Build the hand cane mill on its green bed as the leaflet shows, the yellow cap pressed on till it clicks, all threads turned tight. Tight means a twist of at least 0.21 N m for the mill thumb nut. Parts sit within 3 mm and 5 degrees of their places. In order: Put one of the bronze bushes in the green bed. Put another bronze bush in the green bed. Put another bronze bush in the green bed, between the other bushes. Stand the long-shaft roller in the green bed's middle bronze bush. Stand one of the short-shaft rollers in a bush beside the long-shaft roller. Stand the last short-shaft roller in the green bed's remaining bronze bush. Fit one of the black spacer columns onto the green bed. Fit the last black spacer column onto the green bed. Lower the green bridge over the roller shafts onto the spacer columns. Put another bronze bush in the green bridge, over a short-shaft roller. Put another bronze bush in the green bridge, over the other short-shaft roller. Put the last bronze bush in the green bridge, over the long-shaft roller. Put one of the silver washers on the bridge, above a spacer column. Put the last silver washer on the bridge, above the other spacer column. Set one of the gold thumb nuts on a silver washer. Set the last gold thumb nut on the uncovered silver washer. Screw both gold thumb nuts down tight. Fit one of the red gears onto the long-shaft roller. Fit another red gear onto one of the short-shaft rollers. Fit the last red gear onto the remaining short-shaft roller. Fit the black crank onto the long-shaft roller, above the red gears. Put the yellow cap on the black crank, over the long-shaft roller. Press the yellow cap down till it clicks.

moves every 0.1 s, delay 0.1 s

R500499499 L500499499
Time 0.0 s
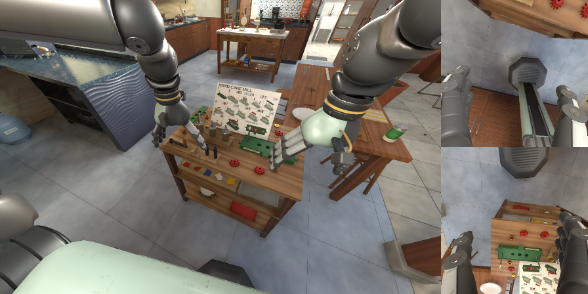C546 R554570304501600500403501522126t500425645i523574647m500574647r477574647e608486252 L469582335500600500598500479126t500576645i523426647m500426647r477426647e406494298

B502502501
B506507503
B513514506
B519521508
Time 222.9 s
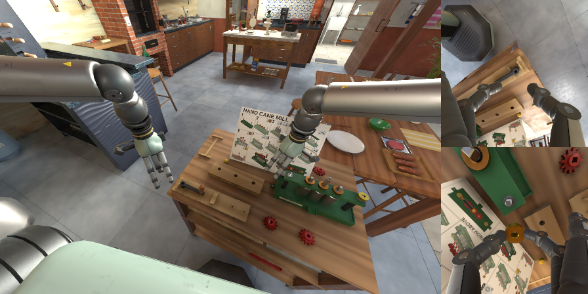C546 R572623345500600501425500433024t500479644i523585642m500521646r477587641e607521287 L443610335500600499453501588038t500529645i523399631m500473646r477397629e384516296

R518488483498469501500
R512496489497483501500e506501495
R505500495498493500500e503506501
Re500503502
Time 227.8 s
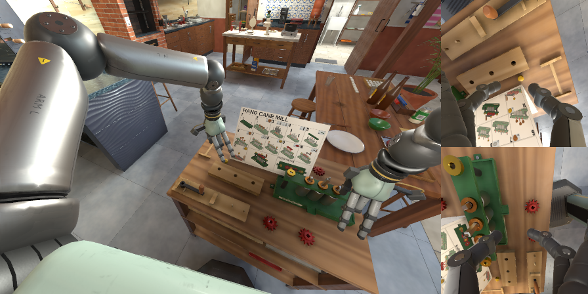C546 R600610299500600500457500410037t500472644i523602629m500527646r477603629e639522240 L494614365501600500444500583042t500531645i523399631m500471646r477397629e435516325

hold
B500497498
B499488494
B497475488
B495463482
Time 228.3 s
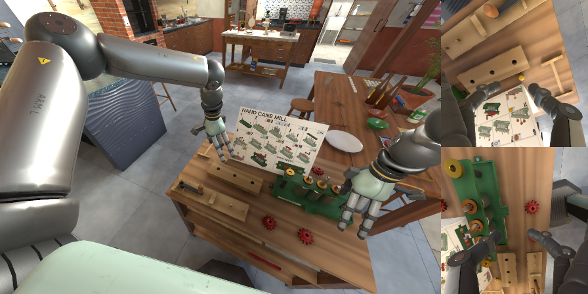C546 R600610299501600500457500410037t500472644i523602629m500527646r477603629e643522238 L495615365501600500444501583042t500531645i523399631m500471646r477397629e440516324

B493454477
B492447473
B492442470
B492441470
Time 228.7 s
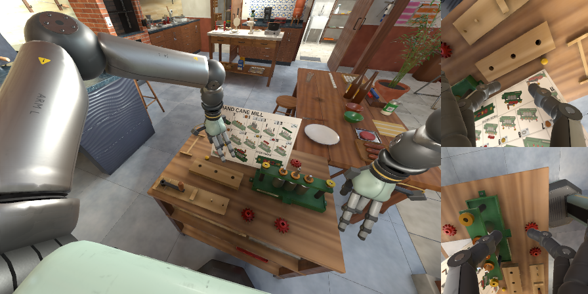C546 R600610299500600500457500410037t500472644i523602629m500527646r477603629e643522237 L494614365501600500444500583042t500531645i523399631m500471646r477397629e440516324

B492443471
B492448473
B493456477
B495466482
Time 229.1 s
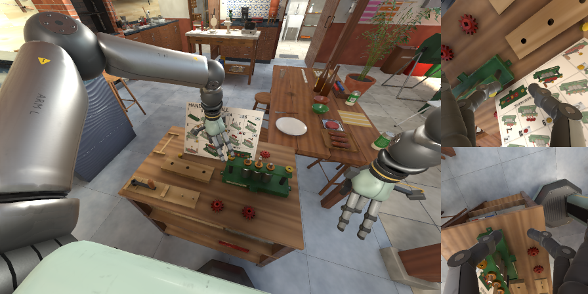C546 R599610299500600500457500410037t500472644i523602629m500527646r477603629e640522238 L494614365500600500444500583042t500531645i523399631m500471646r477397629e437516324

B497478489
B499490495
hold
hold
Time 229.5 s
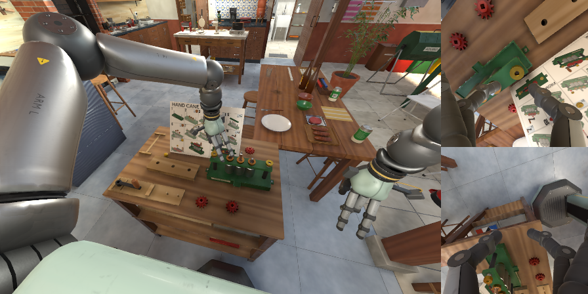C546 R598610300500600500457500410037t500472644i523602629m500527646r477603629e638522242 L493614365500600500444500583042t500531645i523399631m500471646r477397629e433516325

hold
L502498497
hold
hold
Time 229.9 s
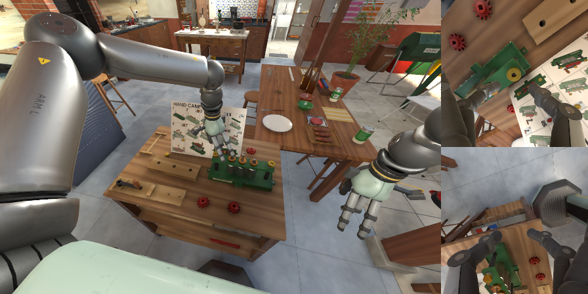C546 R600610299500600500457500410037t500472644i523602629m500527646r477603629e640522240 L494614365501600500444500583042t500531645i523399631m500471646r477397629e436516324

hold
hold
hold
R492500508500487500500t500498500m500502500 L502506499
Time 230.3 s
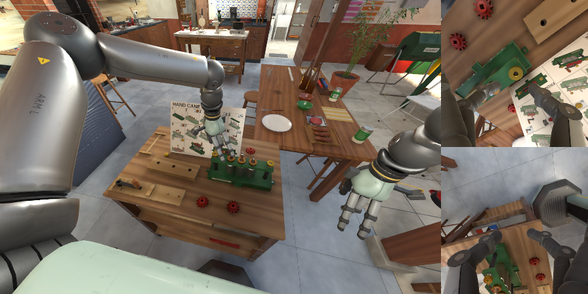C546 R600610300500600500457500410037t500472644i523602629m500527646r477603629e639522240 L494614365501600500444500583042t500531645i523399631m500471646r477397629e435516325

R485501516500473500500 L505511498
R479501523501463499500 L503509499
R477501526501458499500e481486533
R475501528500455500500e477485535
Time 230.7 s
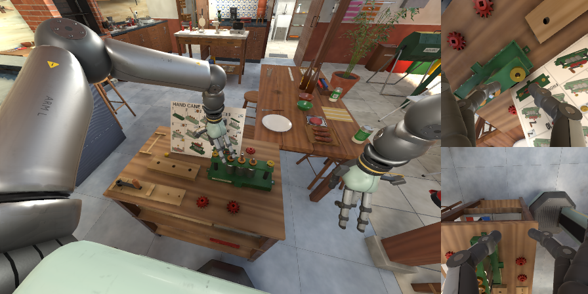C546 R593611307500600500499500400041t500470644i523602629m500529646r477603629e633517252 L495618365500600500444500583042t500531645i523399631m500471646r477397629e436518326

R474501528500455500500e476489535
R474501529501455500500e475491533
R475501529501455500500
R476501528501455500500
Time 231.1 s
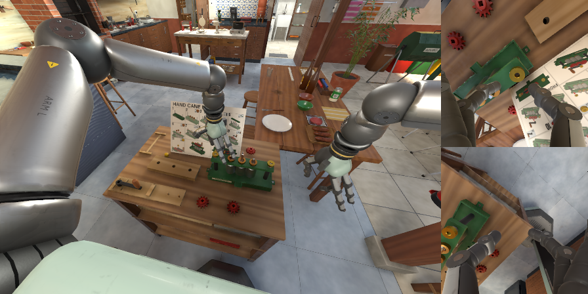C546 R584612319501600500556500417041t500470644i523602629m500529646r477603629e625513263 L495618365501600500444500583042t500531645i523399631m500471646r477397629e437518325

R477501527501455500500e476500529
R476501527501455500500e477504528
R475501528501455500500
R475502528501455500500
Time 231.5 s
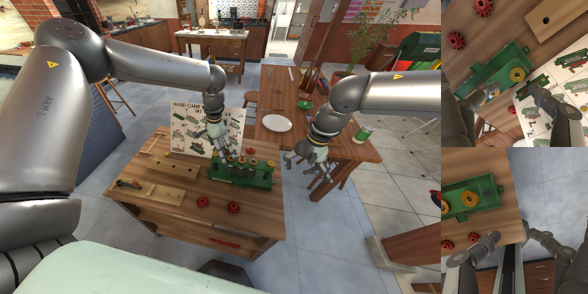C546 R572613333500600500598500479041t500470644i523602629m500529646r477603629e612512278 L495618365501600500444500583042t500531645i523399631m500471646r477397629e437518325

R476502528500455500500
R478502526500455500500
R479502523501458500500
R485506517501470500500
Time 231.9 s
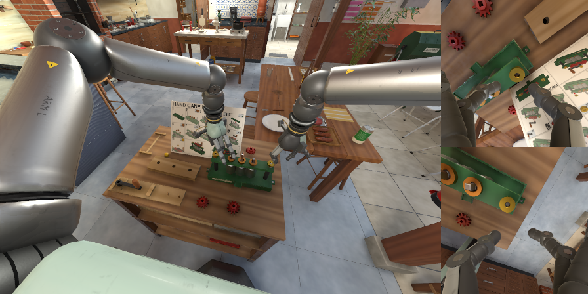C546 R562614345500600499589500545041t500470644i523602629m500529646r477603629e598511287 L495618364501600500444500583042t500531645i523399631m500471646r477397629e437517325

R491510510501484500500
R496507504
hold
hold
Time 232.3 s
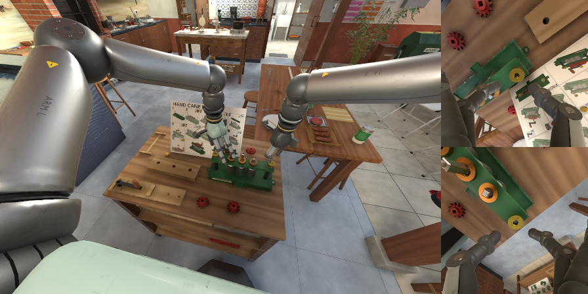C546 R559617350500600500578500563041t500470644i523602629m500529646r477603629e594512290 L495618364501600500444500583042t500531645i523399631m500471646r477397629e437517325

hold
R500512499 L499509500
R501525499 L498518501500501501500
R501527499 L498520502
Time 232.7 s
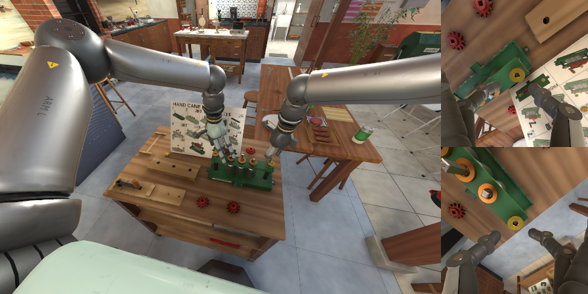C546 R559621350500600500578500563041t500470644i523602629m500529646r477603629e595516292 L495620365500600500444500583042t500531645i523399631m500471646r477397629e438520327

R501520499 L499517501
R500510499 L499514499
R500502498 L499511498
L499506498
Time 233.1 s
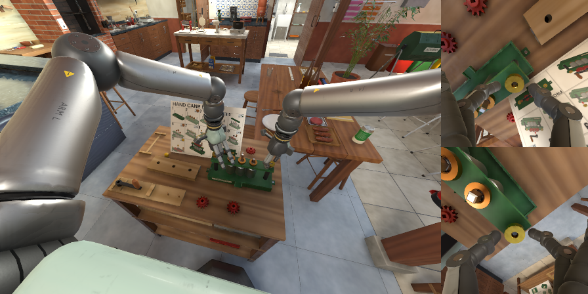C546 R559628350500600500578500563041t500470644i523602629m500529646r477603629e595519293 L495627365499600500445500583042t500531645i523399631m500471646r477397629e438523327

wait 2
Rt500501500m500499500 Lt500498500i500498498m500501500
Rt500504500m500495500 Lt500495500m500505500
Rt500508500m500492500 Lt500495500m500508500
Rt500501500m500498500 Lt500495500i500498498m500505500
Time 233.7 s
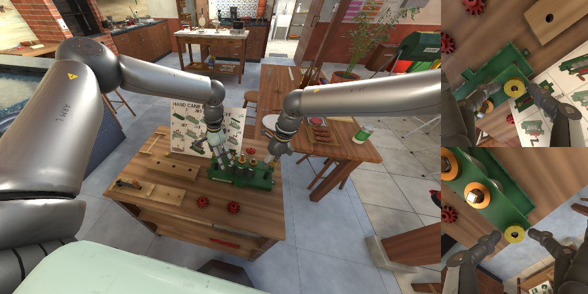C546 R559628350500600500578500563037t500472644i523602629m500526646r477603629e595519293 L494629365500600500445500583037t500528645i523399631m500474646r477397629e438524328

Rt500509498i500497503m500487496r500498502 Lt500495500m500505500
Rt500501500i500501500m500498500r500500499 Lt500495500m500504500
Rt500503501m500502501 Lt500497499i500498498m500504499r500501501
Rt500504499i500500499m500491498r500500499 Lt500490496i500500499m500516494r500503503
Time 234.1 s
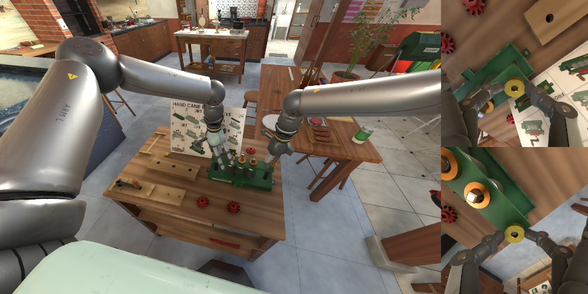C546 R559628350500600500578500563029t500476644i523602630m500522646r477601631e595519293 L494629365500600500445500583028t500524645i523400631m500478647r477397629e438524328

Rt500513496i500497503m500477492r500499501 Lt500482492i500503502m500528487r500506505
Rt500521492i500495505m500466484r500497503 Lt500479491i500505504m500533484r500507506
Rt500520492i500494505r500495504 Li500505504r500506505
Rt500522491i500493505m500467484r500494505 Lt500479491i500503502m500533484r500506505
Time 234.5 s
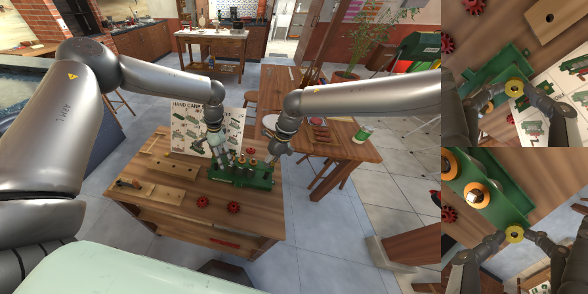C546 R559628350500600500578500563024t500478644i523597634m500520646r477597634e595519293 L494629365500600500445500583024t500522644i523407637m500480646r477403634e438524328

Ri500494504r500494504 Li500502502r500506505
Ri500496503 Li500502501r500505504
Ri500494504r500498501
hold
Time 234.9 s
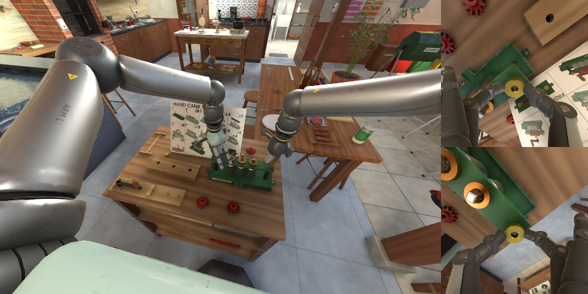C546 R559628350500600500578500562024t500478644i523591639m500520646r477588641e595519293 L494629365500600500445500583024t500522644i523410639m500480646r477409639e438524328

Ri500498501
hold
Ri500499500 L500498500i500496498r500501501
Ri500497501
Ri500496502 L500498500501500500500
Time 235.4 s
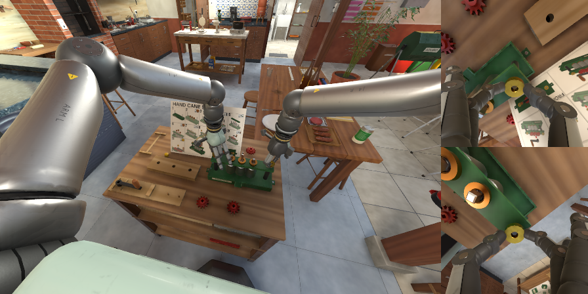C546 R559628350500600500578500563024t500478644i523586642m500520646r477584643e595519293 L495629365500600500445500583024t500522644i523414642m500480646r477411640e438524328

Ri500495502
Ri500495502
R499499499500511500500 L500498500500512500500i500501501
R499499499500533500500i500497501 L500498500501533500500e504499500
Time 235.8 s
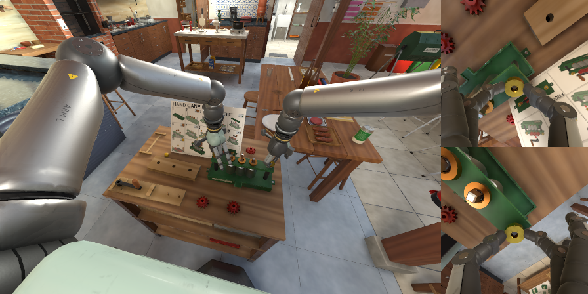C546 R559628350500600500579500561024t500478644i523580644m500520646r477584643e595519293 L495629365500600500447500585024t500522644i523411640m500480646r477413641e438524328

R500499499500548501500 L500498499501548500500i500501500
R500499499500553501500e506513503 L500498499501554500500e503500500
R500499499500553500500 L500498499501553500500e501504502
R500499499499554500500 L500498499500553500500e502503501
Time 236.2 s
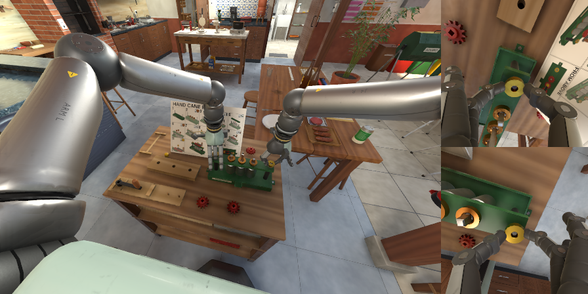C546 R559628350500600501600500495024t500478644i523578645m500520646r477584643e598524293 L494629365499600501514500599024t500522644i523416643m500480646r477413641e438524328

R500499499500553501500 L500498499500553500500e503500500
R500499499500553501500 L500498499501553500500e503500500
R500499499500554500500 L500498499501554500500e501502501
R500499499500553500500 L500498499501554500500
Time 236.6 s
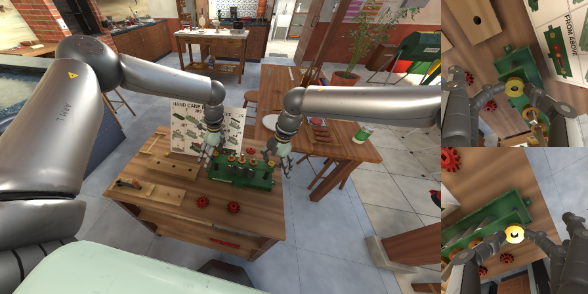C546 R559628350500600500566500424024t500478644i523578645m500520646r477584643e601530294 L494629365499600500581500559024t500522644i523417644m500480646r477413641e438523328

R501499499500553501500e501508502 L500498499500554499500e502501501
R501499499500553501500e498502501 L500498499500553500500e501503501
R501499499499554500500 L500498499501553500500e500504501
R500499499499553500500e497502502 L499498498501552500500
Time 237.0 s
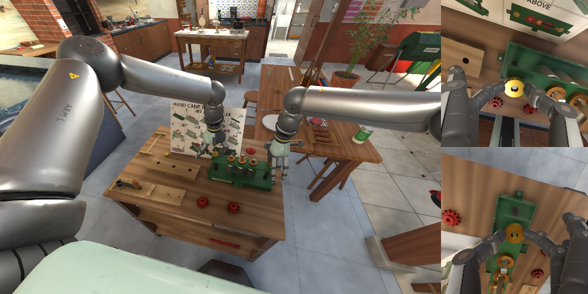C546 R559628350500600500491500400023t500478644i523578645m500520646r477584643e602532294 L495629365499600500598501482024t500522644i523417644m500480646r477413641e439524328

R500499499500554500500e499501501 L499499499500554500500
R500499498500553500500e499498500 L499499498500554500500
R501499498500542501500t500511496m500482493r500502499 L499498498500542500500t500489497i500497498m500517494
R500499499500521500500t500499500m500499500r500501500 L499498499500521499500t500501500i500499500m500501500r500499500
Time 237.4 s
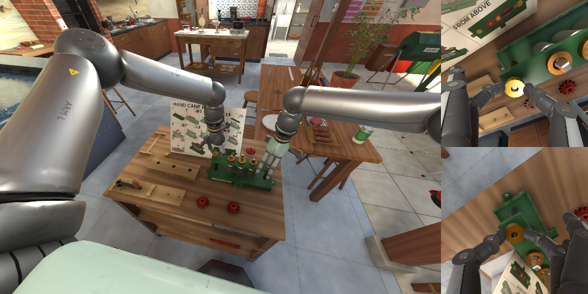C546 R559628350500600500424500435024t500479644i523578645m500520646r477584643e602532294 L495629365499600501557501418024t500522644i523417644m500480646r477413641e441519326

R500499499500494500500m500501500 L499499499500494500500m500499500
R500499498500466499500t500499500e494491501 L499499499500466500500
R500500498501450499500t500499500r500499500 L500499499500450500500t500500499
R499500499501447500500t500499500i500502499m500500499r500501500 L499499499500447500500t500501500m500499500
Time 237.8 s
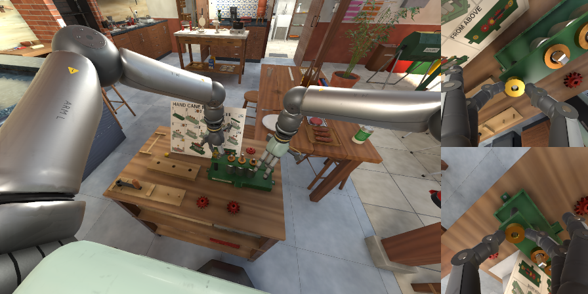C546 R559628350500600500433500426028t500477644i523578645m500523647r477585643e601531294 L495629366499600501567501426028t500524644i523417644m500479646r477413641e440521327

R499499499500447500500t500496500i500505498m500504500r500502499 L500499499500447500500t500504500i500496497m500495500r500497498
R499499499500447499500t500496500m500504500r500501500e489487501 L500500499500446499500t500504500m500495500
R499499499501446500500i500508496r500506496 L500500499500446499500t500503500i500495497r500496498
R499498498500447500500i500512493m500502500r500508494 L499499499499448500500i500491494r500492494
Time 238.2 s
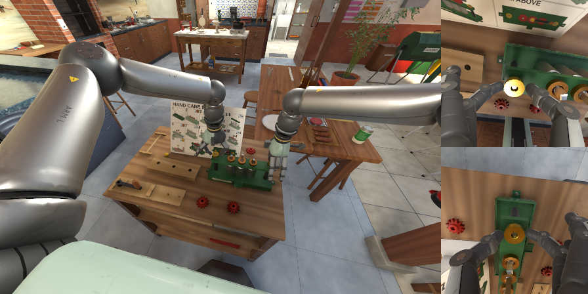C546 R559629350500600500516500401035t500473644i523582643m500526646r477586642e598524293 L495630365500600501600500507036t500528644i523414641m500474646r477410639e436528329

R500499498500447499500i500513491e494496501 L500498498499447500500i500488491r500491493
R500499499501448499500i500512492r500509493e497501502 L500499499500447500500r500495496
R500500499501447500500t500499500i500509494r500510492e499502501 L500500499500447500500i500492493e502503501
R500499499500447500500i500506495e500503501 L500499499500447500500i500495496r500496497
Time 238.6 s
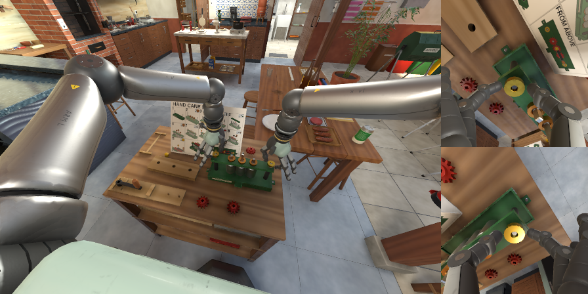C546 R559628350501600501582500443037t500472644i523597634m500527646r477596635e597522293 L494629365500600501564500577038t500529644i523402633m500473646r477404635e435532330

R500499498500446500500i500504497r500505496 L501498498499447500500i500496497e503502501
R500499499501447500500e498501502 L500499498499447500500e504500501
R500499499501446500500t500503500m500497500r500501499 L500499499500446500500t500498500m500503500r500495495e504498500
R501499498500447499500t500504500m500496500 L500500499500447500500t500496501m500504501e503500500
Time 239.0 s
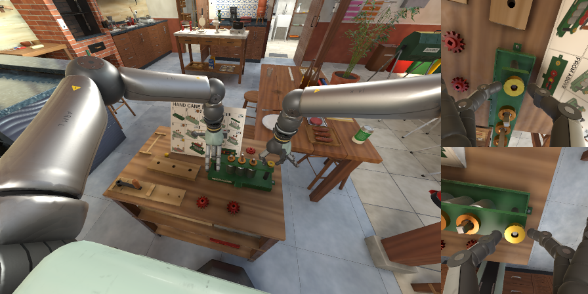C546 R559629350500600500598500520038t500471644i523602629m500527646r477603629e597522293 L495629365500600500489500599038t500529644i523397629m500473646r477402633e435532330

R500499499500458499500m500496500 L500499499500458500500
R499499499500481500500t500504500m500496500 L499499499500481500500t500496500m500504500
Rt500504501m500496501 Lt500495500m500505500
Rm500501500 L500499499500500500500t500495498m500509497r500496497
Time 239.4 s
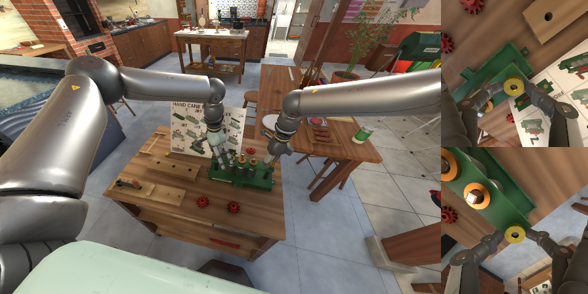C546 R559628350500600500578500563030t500476644i523603629m500523646r477600631e594519293 L495629365500600501445499583030t500525645i523397629m500477647r477402633e435532330

R500499499500500500500t500501500m500497499 Lt500488496i500503503m500521493r500499499
Rt500509497i500498502m500484494r500500499 L500499499500500500500t500481492i500506505m500531485r500502502
Rt500517493i500495505m500472488r500497502 Lt500479491i500508506m500533483r500506505
R500499498500512500500t500521490i500494505m500467484r500495504 L500499499500512500500t500478491i500506505m500534483r500506505
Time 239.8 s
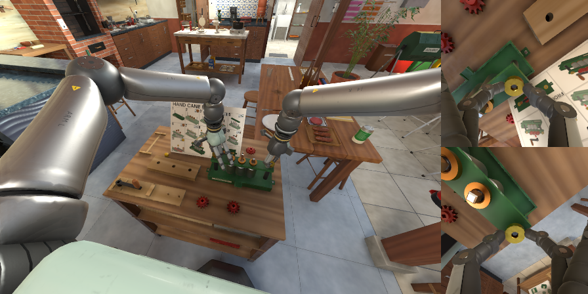C546 R559628350500600500578500563026t500478645i523602630m500521646r477600632e594519293 L495629365500600500445499583024t500521644i523400632m500479646r477401632e435532330

R500499498500533500500t500520491i500493505m500469485r500495504 L499499499500533500500i500506505r500506505
R500499499500548500500t500521491i500494505m500467484r500496503 L499499499501548500500i500507505r500506504e506489498
R500499499500553500500i500493505 L499499498501553500500i500505504
R500499499500554501500i500493504r500498501 L499499499501554500500i500503502r500503502
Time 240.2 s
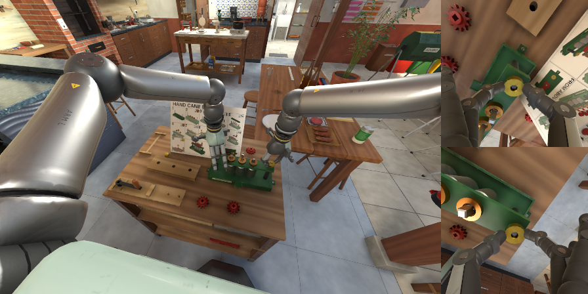C546 R559628350500600500599500516023t500479644i523594636m500520646r477591638e597523294 L495629365500600501493499600023t500521644i523409639m500480646r477410639e436528329

R500499499500554501500i500494504r500498501 L499499499500554500500i500503502r500504503
R500499499500553500500i500494504 L499499499501553500500e510487497
R500498499500554500500i500493504r500496502 L499499499501554500500t500479491m500533484r500502501e507489497
R500498499500553500500i500496502r500495503 L499499499501553500500r500499499e506498500
